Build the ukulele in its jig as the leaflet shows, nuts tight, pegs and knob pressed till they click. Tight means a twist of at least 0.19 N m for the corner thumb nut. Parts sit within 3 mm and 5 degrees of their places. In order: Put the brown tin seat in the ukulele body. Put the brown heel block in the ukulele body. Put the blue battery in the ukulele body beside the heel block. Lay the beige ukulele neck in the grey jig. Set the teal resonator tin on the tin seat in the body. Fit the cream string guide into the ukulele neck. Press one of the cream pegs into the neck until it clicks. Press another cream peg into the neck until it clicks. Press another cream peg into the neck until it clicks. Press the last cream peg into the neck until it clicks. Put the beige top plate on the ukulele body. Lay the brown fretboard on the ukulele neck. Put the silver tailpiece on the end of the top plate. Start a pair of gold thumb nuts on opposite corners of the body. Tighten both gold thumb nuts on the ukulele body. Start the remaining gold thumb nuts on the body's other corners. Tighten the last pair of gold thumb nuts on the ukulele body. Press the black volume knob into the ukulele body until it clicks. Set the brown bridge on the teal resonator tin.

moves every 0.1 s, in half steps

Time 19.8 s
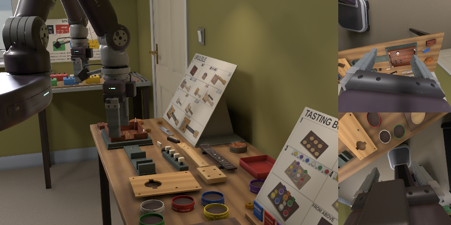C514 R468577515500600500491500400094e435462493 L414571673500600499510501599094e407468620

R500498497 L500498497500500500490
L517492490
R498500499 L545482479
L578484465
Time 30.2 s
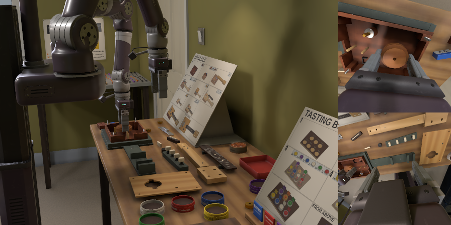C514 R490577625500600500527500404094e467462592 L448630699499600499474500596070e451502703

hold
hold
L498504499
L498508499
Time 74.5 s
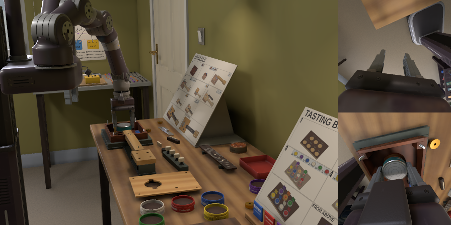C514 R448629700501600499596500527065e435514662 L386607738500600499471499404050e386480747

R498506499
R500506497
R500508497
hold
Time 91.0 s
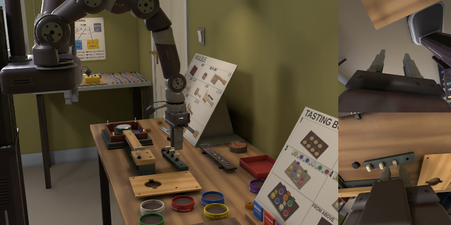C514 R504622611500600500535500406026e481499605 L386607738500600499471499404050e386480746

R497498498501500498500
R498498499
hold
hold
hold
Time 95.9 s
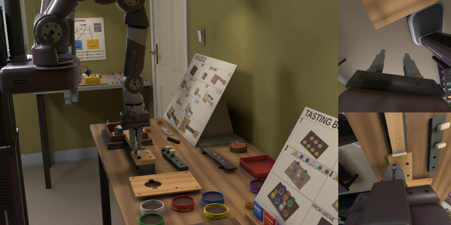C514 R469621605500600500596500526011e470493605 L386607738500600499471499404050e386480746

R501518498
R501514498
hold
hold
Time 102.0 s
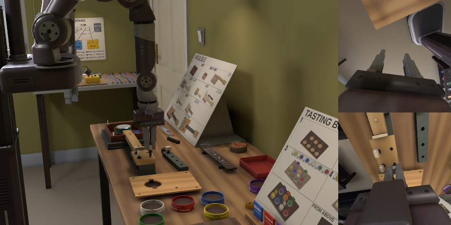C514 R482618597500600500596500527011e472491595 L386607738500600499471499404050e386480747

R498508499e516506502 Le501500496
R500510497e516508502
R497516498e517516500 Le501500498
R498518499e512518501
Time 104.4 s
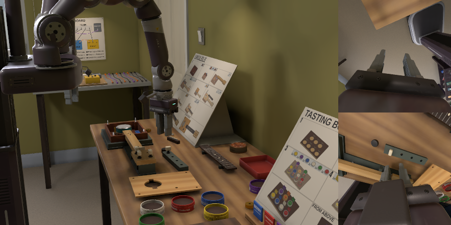C514 R494614626500600499570499429026e474490617 L386607738500600499471499404050e386480746

R516542536503588500500
R509538522503556500500
R502522507501520498500
hold
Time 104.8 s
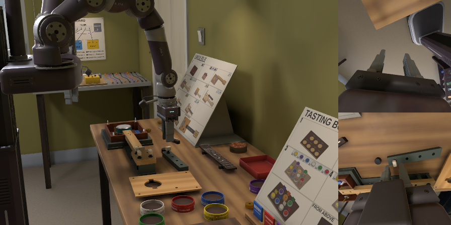C514 R497622632500600500535500406026e475498621 L386607738500600499471499404050e386480746

R497500498
hold
hold
R501520498502500501500
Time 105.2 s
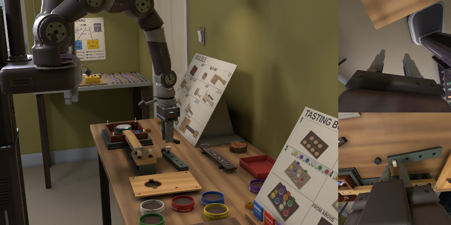C514 R496622632500600500535500406026e475498621 L386607738500600499471499404050e386480746

R501540498
R500540497
R498526499500500500500
R497516498
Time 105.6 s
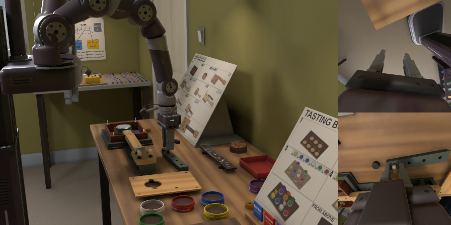C514 R497629632499600500535500406026e477506621 L386607738500600499471499404050e386480746

R497510498
hold
hold
hold
R500498497500500500474
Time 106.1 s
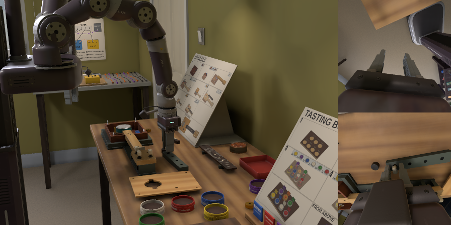C514 R496631632499600500535500406026e477507621 L386607738500600499471499404050e386480746

hold
hold
hold
R500486497
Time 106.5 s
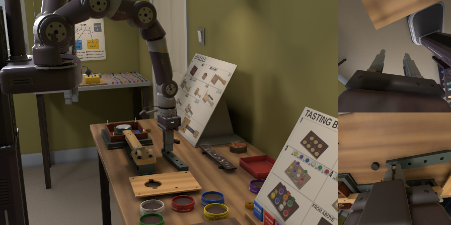C514 R496631632499600500535500406011e477507621 L386607738500600499471499404050e386480746

R500462497
R496446495500482500500
R491444488500452500500
R484452481500430500500
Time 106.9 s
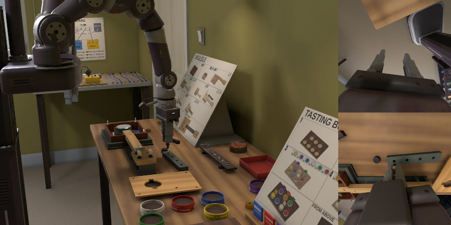C514 R496621631500600500550500413011e475498620 L386607738500600499471499404050e386480746

R480464473499420502500
R474474464499414502500
R469482455500416500500
R460486446500416500500
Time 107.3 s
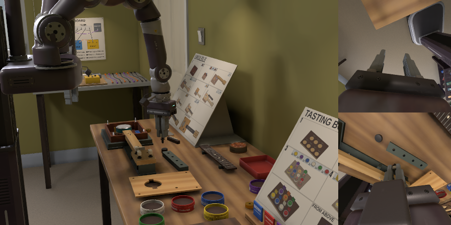C514 R491615624500600500590500457011e473490616 L386607738500600499471499404050e386480746

R455490440500414500500
R453492436500418500500e492486460
R451496434500426500500e492490457
R461502449500446500500e489500465 Le499500502
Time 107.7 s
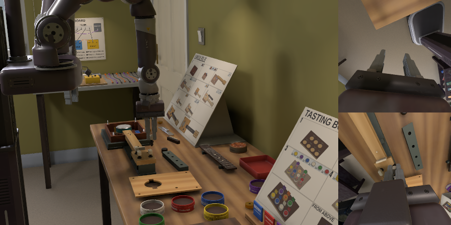C514 R481614611500600500599500516011e472487608 L386607738500600499471499404050e386480746

R483510475500474500500e489510482 Le499500504
R498510493
hold
hold
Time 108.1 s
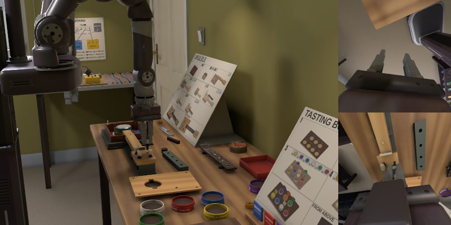C514 R479615608500600500596500527011e470488605 L386607738500600499471499404050e386480746

hold
R500500497
hold
hold
R498506499
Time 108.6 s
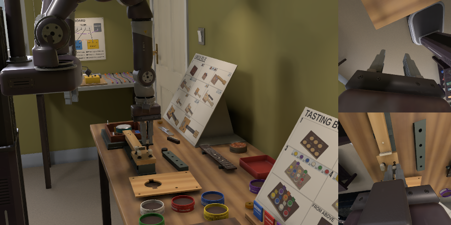C514 R479616608500600500596500527011e470488605 L386607738500600499471499404050e386480746

R498512499
R498510499
R498508499
R500506497
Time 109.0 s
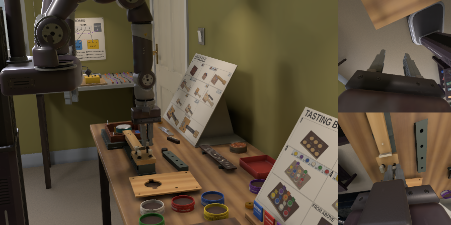C514 R479618608500600500596500527011e470491605 L386607738500600499471499404050e386480746

R500508497
R498510499
R498514499
R498520499
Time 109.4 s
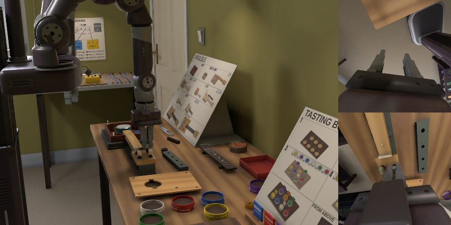C514 R479620608500600500596500527011e470493605 L386607738500600499471499404050e386480746

R498520499
R498520499
R498516499
hold
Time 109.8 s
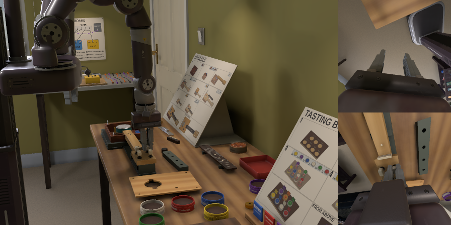C514 R479622608500600500596500527011e469495605 L386607738500600499471499404050e386480746

hold
hold
R498508499502500501527
R498502499
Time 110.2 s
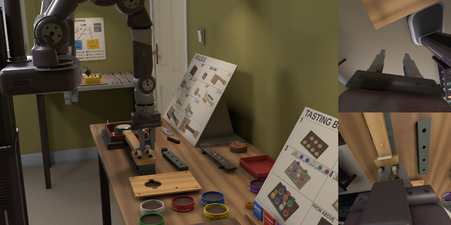C514 R479622608500600500596500527037e470495605 L386607738500600499471499404050e386480746

hold
R500492497
R498470496500502500500
R497448490
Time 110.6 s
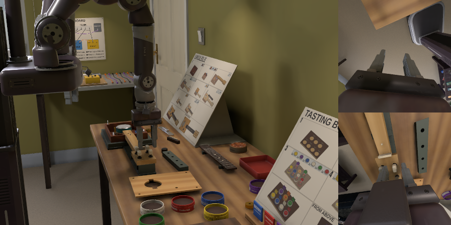C514 R479618608500600500597500526038e471492605 L386607738500600499471499404050e386480746

R495444456
R490454418
R489476393500502500500
R490494381500504500500
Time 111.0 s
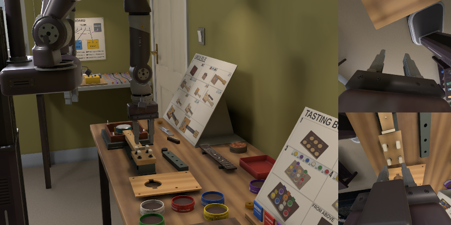C514 R477611591501600501597499525038e470484592 L386607738500600499471499404050e386480746

R489508380
R491516384497502500500
R493532388497504500500
R492546400
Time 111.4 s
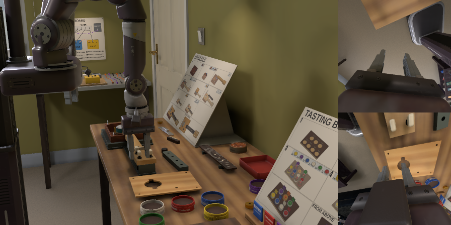C514 R475616567500600501597499523038e468488571 L386607738500600499471499404050e386480746

R496560425497502500500
R499562454
R501546478
R503524492
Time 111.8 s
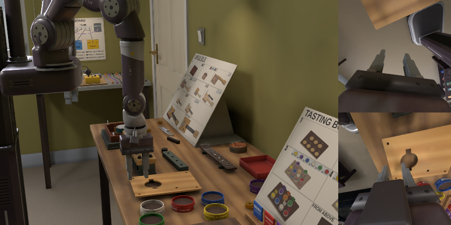C514 R474628559500600501597500523038e467500562 L386607738500600499471499404050e386480746

R501508498
hold
hold
hold
hold
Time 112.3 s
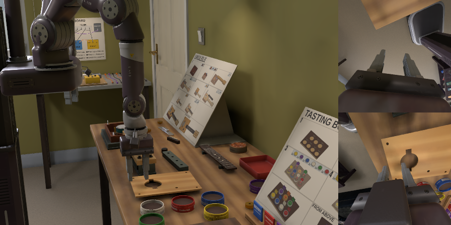C514 R474628559500600500597500522038e466501562 L386607738500600499471499404050e386480746

hold
hold
R500500500
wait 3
R500504500500500500518
R500510500
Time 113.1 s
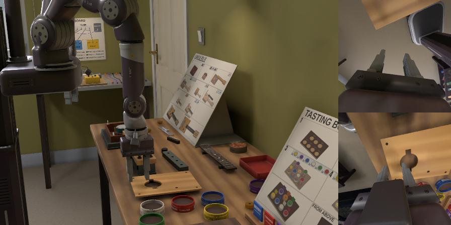C514 R475629559500600500597500522054e466502562 L386607738500600499471499404050e386480746

R500518500
R500526500500502500500
R500524500
R500516500
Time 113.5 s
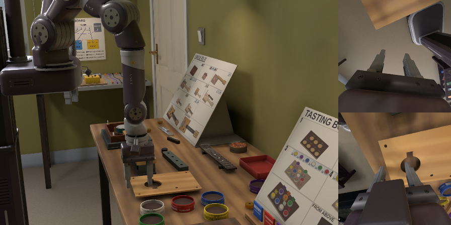C514 R475634559500600500598500522056e467507563 L386607738500600499471499404050e386480746

hold
R498502499
hold
hold
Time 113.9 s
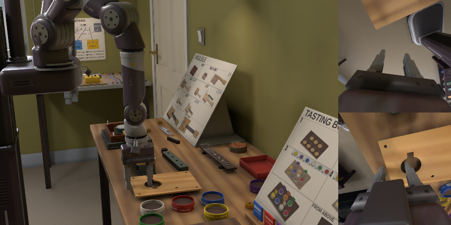C514 R475635559500600500598500522056e466508563 L386607738500600499471499404050e386480746

R500498500500500500460
R500498500500500500460
R500498500500500500460
R498498499500500500490
R498494499500500500490
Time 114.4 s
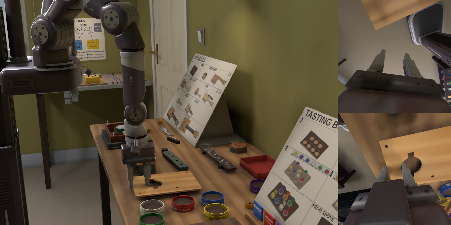C514 R475635559500600500598500522039e466508563 L386607738500600499471499404050e386480746

R500466500500500500490
R498434506500502500500
R492412531500508500500
R485404564502514501500
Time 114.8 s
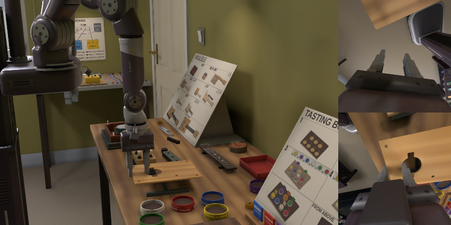C514 R475623562500600499598500519039e465496566 L386607737500600500471500404050e386480746

R477420595502518501500
R473444614503520500500
R470464625503520500500
R469474626504520501500
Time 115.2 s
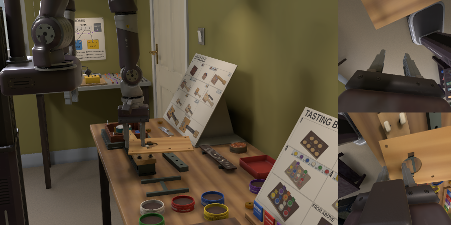C514 R471609584501600499600500505039e458483586 L386607738500600499471499404050e386480746

R468484628504522501500
R470490629502524501500
R469496623502524501500
R468500621500524500500e501496613
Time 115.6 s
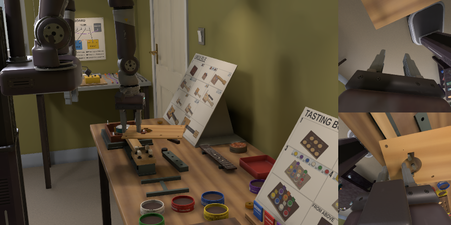C514 R465606612500600500599500488039e456479608 L386607738500600500471499404050e386480746

R470500625500524500500
R477496632500524500500e457502600 Le500500503
R477494632502524501500
R477494632501524498500
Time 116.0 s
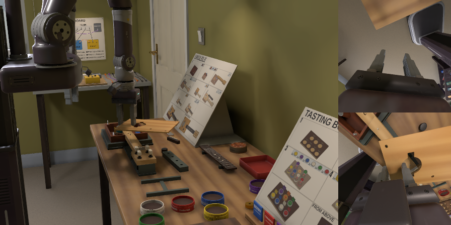C514 R459606639499600499595500470039e452480632 L386607738500600499471499404050e386480747

R476496631501526498500e445512564
R473498631503532500500e452518559
R473498631503546502500e457524555 Le498500499
R473498631503560502500
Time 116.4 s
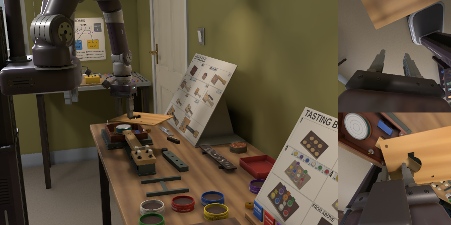C514 R454606667500600499585499447039e442483645 L386607738500600500471500404050e386480746

R473500631503564500500
R473504631503562500500
R474512627503558500500
R474522623503556500500
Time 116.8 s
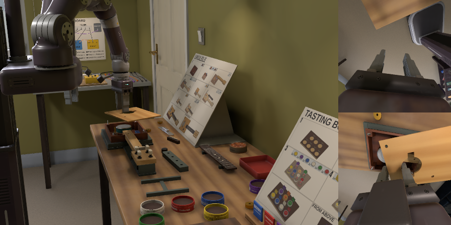C514 R448607695500600499552499415039e435493657 L386607738500600499471499404050e386480746

R479542599503548500500
R485554568503536500500
R492544534503520500500
R496526509503508500500
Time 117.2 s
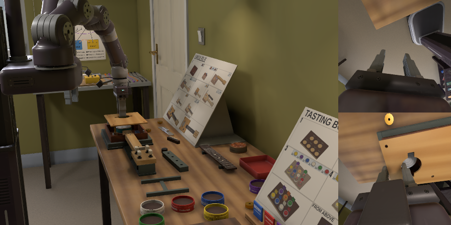C514 R445617711500600499528499404039e432510663 L386607738500600499471499404050e386480746

R498510499
hold
hold
hold
R497504498
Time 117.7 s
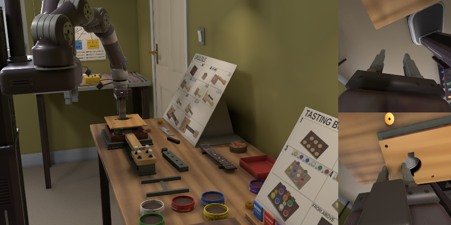C514 R445618711500600500527500404039e432511664 L386607738500600499471499404050e386480746

R497508498501500498500
R500508497
R500506497
R500506497
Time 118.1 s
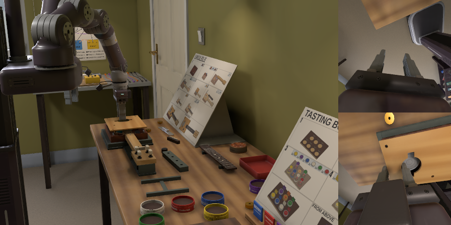C514 R445621711500600500527500404039e432513664 L386607738500600499471499404050e386480746

R500506497
R498510499
R498514499
R498514499
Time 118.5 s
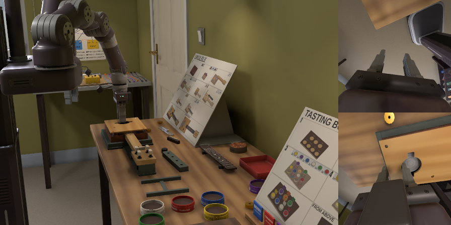C514 R445623711500600500527500404039e432516664 L386607738500600499471499404050e386480746

R498510499
R500508497
R500506497
hold
